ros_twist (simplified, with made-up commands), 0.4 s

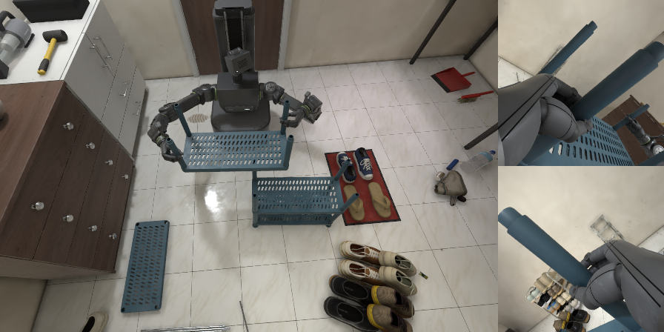R 700 -233 697, 31 95 0, 95 -31 1, 3, tips 13 30 103, 20 48 104, 4 44 104, -8 37 49, -18 34 44. L 509 233 697, 8 -100 0, -100 -8 0, 4, tips 12 -30 103, 20 -48 105, 5 -45 104, -9 -37 47, -18 -35 42. Base. Camera 1242 96 1559, -49 -2 -87, 1 100 -3

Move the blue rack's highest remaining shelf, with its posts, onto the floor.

right_twist: {linear: {x: 0.000, y: -0.001, z: 0.000}, angular: {x: 0.00, y: 0.00, z: 0.00}}
right_gripper: {position: 0.000}
right_thumb: {thumb_x: 0.000, thumb_y: 0.000, thumb_z: 0.000}
right_index: {index_x: 0.000, index_y: 0.000, index_z: 0.000}
right_middle: {middle_x: 0.000, middle_y: 0.000, middle_z: 0.000}
right_ring: {ring_x: 0.000, ring_y: 0.000, ring_z: 0.000}
right_little: {little_x: 0.000, little_y: 0.000, little_z: 0.000}
left_twist: {linear: {x: 0.000, y: -0.001, z: 0.000}, angular: {x: 0.00, y: 0.00, z: 0.00}}
left_gripper: {position: 0.000}
left_thumb: {thumb_x: 0.000, thumb_y: 0.000, thumb_z: 0.000}
left_index: {index_x: 0.000, index_y: 0.000, index_z: 0.000}
left_middle: {middle_x: 0.000, middle_y: 0.000, middle_z: 0.000}
left_ring: {ring_x: 0.000, ring_y: 0.000, ring_z: 0.000}
left_little: {little_x: 0.000, little_y: 0.000, little_z: 0.000}
cmd_vel: {linear: {x: -0.088, y: -0.277}, angular: {z: 0.011}}
